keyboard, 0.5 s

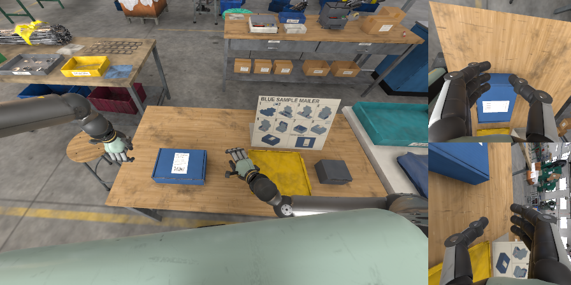R 83 637 345, -39 47 79, 1 -86 51, 40, tips 0 -30 145, 23 27 147, 0 28 147, -23 28 147. L -393 620 359, 0 100 10, 4 -10 99, 32, tips 0 26 145, 23 -24 146, 0 -24 147, -23 -24 146. Base. Head -6 56. Camera 1584, 0 83 56, 100 0 0

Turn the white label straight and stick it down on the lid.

R> a1 s1 x1 L> d1 s1
